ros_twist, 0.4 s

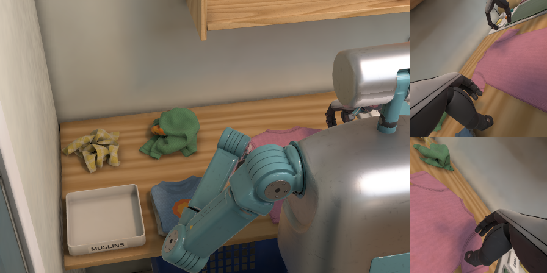R 486 -117 100, 0 0 -100, 96 29 0, 47, tips 15 15 124, 21 77 125, 4 78 125. L 370 212 84, 1 1 -100, -93 37 0, 49, tips 15 -13 125, 21 -77 125, 4 -78 126. Base. Camera -805 561 1234, 75 -16 -64, -20 -98 1

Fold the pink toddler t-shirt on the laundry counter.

right_twist: {linear: {x: 0.027, y: -0.038, z: -0.013}, angular: {x: 0.01, y: 0.00, z: 0.44}}
right_gripper: {position: 0.039}
right_thumb: {thumb_x: 0.000, thumb_y: 0.010, thumb_z: 0.000}
right_index: {index_x: 0.000, index_y: -0.008, index_z: -0.001}
right_middle: {middle_x: 0.000, middle_y: -0.004, middle_z: -0.001}
left_twist: {linear: {x: -0.010, y: -0.107, z: 0.005}, angular: {x: 0.01, y: 0.01, z: -0.58}}
left_gripper: {position: 0.044}
left_thumb: {thumb_x: 0.000, thumb_y: 0.000, thumb_z: -0.001}
left_index: {index_x: 0.000, index_y: 0.000, index_z: 0.000}
left_middle: {middle_x: 0.000, middle_y: 0.000, middle_z: 0.000}
cmd_vel: {linear: {x: 0.000, y: 0.000}, angular: {z: 0.000}}
